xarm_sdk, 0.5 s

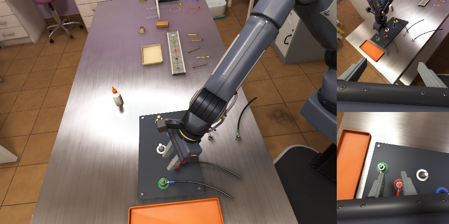R 633 -371 78, 50 -17 -85, -34 -94 -1, 34. L 404 6 308, 28 -75 -60, -93 -6 -36, 110. Camera 764 -116 654, -33 -54 -78, -77 63 -11
right.set_servo_cartesian([632.7, -371.1, 78.0, -179.6, -31.8, -20.0])
right.set_gripper_position(259)
left.set_servo_cartesian([403.8, 6.2, 308.3, -148.6, -45.7, -109.8])
left.set_gripper_position(850)

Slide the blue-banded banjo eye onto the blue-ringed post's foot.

right.set_servo_cartesian([680.6, -352.2, 53.8, -180.1, -32.8, -18.1])
left.set_servo_cartesian([404.1, 6.2, 308.2, -148.5, -45.7, -109.8])
